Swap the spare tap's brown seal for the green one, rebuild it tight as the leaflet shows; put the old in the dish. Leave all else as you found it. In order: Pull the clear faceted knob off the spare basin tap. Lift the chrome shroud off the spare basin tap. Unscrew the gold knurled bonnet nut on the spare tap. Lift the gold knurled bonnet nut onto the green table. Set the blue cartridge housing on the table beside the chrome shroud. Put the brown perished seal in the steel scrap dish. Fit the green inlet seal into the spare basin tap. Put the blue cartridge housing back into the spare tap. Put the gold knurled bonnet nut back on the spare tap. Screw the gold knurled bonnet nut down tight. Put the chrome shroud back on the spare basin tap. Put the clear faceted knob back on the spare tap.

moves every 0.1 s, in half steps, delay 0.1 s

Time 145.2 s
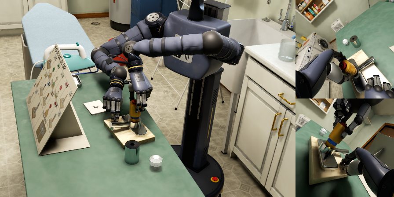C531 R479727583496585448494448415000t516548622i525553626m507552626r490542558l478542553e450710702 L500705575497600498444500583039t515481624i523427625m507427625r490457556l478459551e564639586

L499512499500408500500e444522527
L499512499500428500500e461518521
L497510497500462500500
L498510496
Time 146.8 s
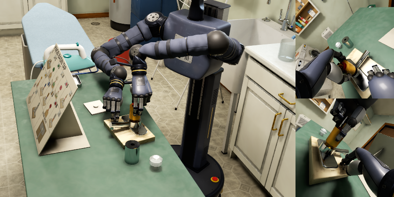C531 R479727583496585448494448415000t516548622i525553626m507552626r490542558l478542553e450710702 L500708575497600500499500600039t515481624i523427625m506428625r490457556l478459551e579638580

L497506494501610499500m500505500e597520470
L497506494500606500500
L497504494501596501500e570532481
L497506494503586500500
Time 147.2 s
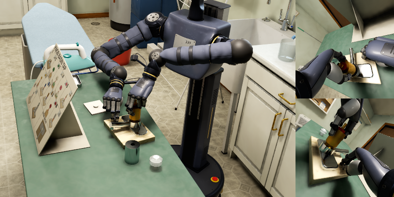C531 R479727583496585448494448415000t516548622i525553626m507552626r490542558l478542553e450710702 L500708575498600502572500569039t516481624i523427625m506428626r490457556l478459551e598643575

L496506496501580499500
L496506496503574500500
L497506494503572500500e507534490
L496506496500574500500
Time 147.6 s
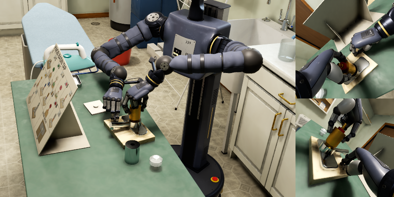C531 R479727583496585448494448415000t516548622i525553626m507552626r490542558l478542553e450710702 L500708575500600503599499517039t516481624i523427625m506428626r490457556l478459551e603651572

L496506496500578500500t499488499
L497504497501580499500e464544491
L497506497501590499500
L497506497501602499500
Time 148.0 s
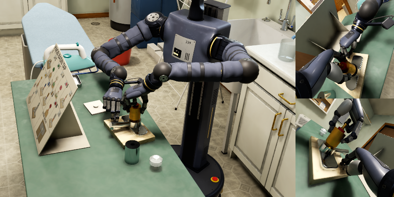C531 R479727583496586448494448415000t516548622i525553626m507552626r490542558l478542553e450710702 L499708575502600503594499467039t516481625i523427625m506428626r490457556l478459551e599658571

L497506497501608499500e399524512
L497506497501612499500
L497506497500612500500
L499506499499612499500e381500548
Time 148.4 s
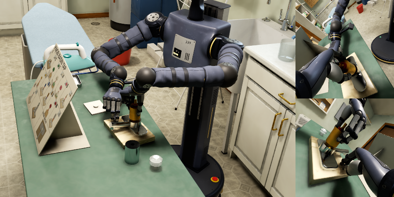C531 R479727583496585448494448415000t516548622i525553626m507552626r490542558l478542553e450710702 L499708575503600501542500409039t515481625i523427625m506427626r490457556l478459551e578665573

L500506497499594499500
L498504496500568497500e429492541
L500506497498552496500e447472536
L500506497497548497500e455448540
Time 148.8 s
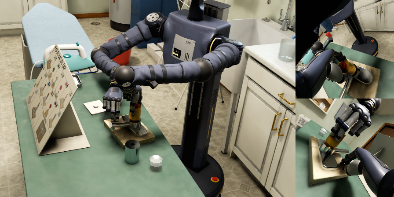C531 R479727583496586448494448415000t516548622i525553626m507552626r490542558l478542553e450710702 L499708575502600500470501405039t515481625i523427625m506428626r490457556l478459551e556662584

L498506496499546499500e456448544
L498504496499530499500
hold
hold
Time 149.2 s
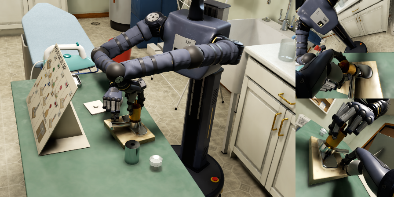C531 R479727583496585448494448415000t516548622i525553626m507552626r490542558l478542553e450710702 L499708576502600498446500416039t515482625i523427625m506428626r490457556l478459551e550656590

L501504493501492501500t499490498i500505499m500504499
L501504493503480503500t500496500i500502500m500501500
L501504493502458504500t501501500i500499500m500499500e543506466
L500504494499434501500t501502500i499498500m500498500
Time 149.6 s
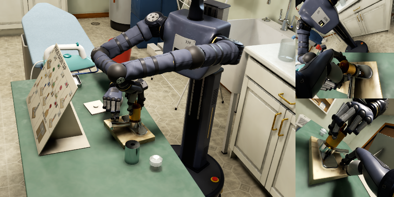C531 R479727583496585448494448415000t516548622i525553626m507552626r490542558l478542553e450710702 L500708576501600500455500411040t514482625i524427625m506427626r490457556l478459551e555656586

L500506494500412500500t501503500i499496500m500497500e587502448
L497504494500396500500t501504500i500496500m500496500e611516442
L498500493500388500500m500495500r500501502l501502502
L500500494500386500500t500501500r500502506l501502505
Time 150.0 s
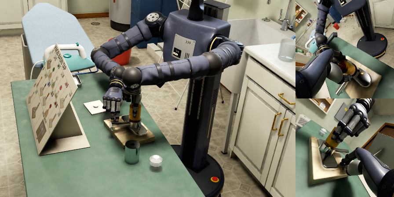C531 R479727583496585448494448415000t516548622i525553626m507552626r490542558l478542553e450710702 L500709575501600499512499401046t515485625i523424625m506424626r490457556l478459551e571657577

L498500496499386501500i500499500m500498499r500502504l500501504
L497502497500390503500m500500499r500501507l500501503e595458495
L497502497500400503500t500499499r500501505l500500502
L498502496499410501500r500501505
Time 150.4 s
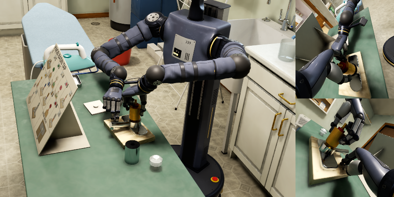C531 R479727583496586448494448415000t516548622i525553626m507552626r490542558l478542553e450710702 L500709575501600500588499452050t515486625i523422625m506421625r490459562l478461555e597649573

L497502494500418500500t500499500r500500502l501500502e517420529
L497504494501426501500r500500501
L497504497500432500500l501500502e472402553
L497502497500434500500
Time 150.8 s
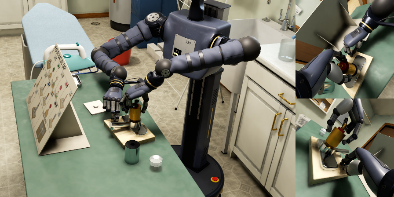C531 R479727583496585448494448415000t516548622i525553626m507552626r490542558l478542553e450710702 L499709575500600500600500504049t515485624i523422625m506421625r490460566l479461557e599636578

L498500496500438500500l500500502e454422561
L500502494500442500500e466460537
L498504493500442500500e475488515
L497504494500440500500e479506499
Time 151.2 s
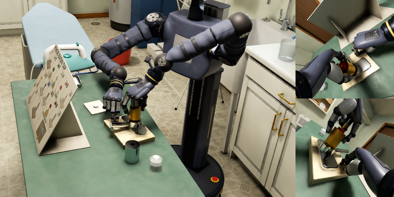C531 R479727583496585448494448415000t516548622i525553626m507552626r490542558l478542553e450710702 L500708575501600499588500548049t515485625i523422625m506421625r490460566l478461559e590620590

L497504497500422500500e471526484
L497504494500400500500e454548473
L497502494500388500500e435562475
L498504496501386501500
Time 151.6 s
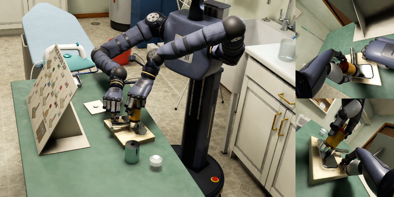C531 R479727583496585448494448415000t516548622i525553626m507552626r490542558l478542553e450710702 L500708575500600499535501594049t515485625i523422625m506421625r490460566l478461560e579629586

L500504497501388499500
L497502497501388499500e413536520
L497504497501386499500
L499506499501386499500
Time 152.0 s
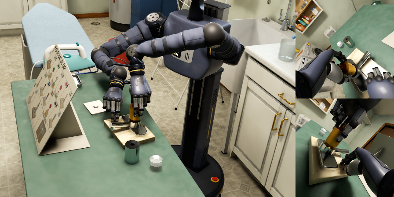C531 R479727583496585448494448415000t516548622i525553626m507552626r490542558l478542553e450710702 L500708575500600499462501593049t515485625i523422625m506421625r490460566l478461560e566634589

L499506499500388500500e436542525
L499504499500394500500
L497502497500432500500
hold
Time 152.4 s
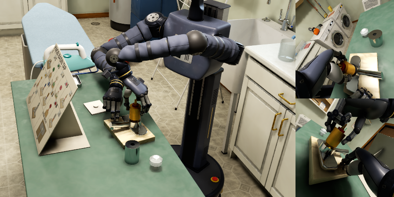C531 R479727583496585448494448415000t516548622i525553626m507552626r490542558l478542553e450710702 L500708575500600500404500526049t515485625i523422625m506421625r490460566l478461560e550645594

hold
L501504496503506500500t500496500i500503500m500503500
L500504494503514500500t500495500i500505500m500505500
L498502496500528500500t500495500e510480501
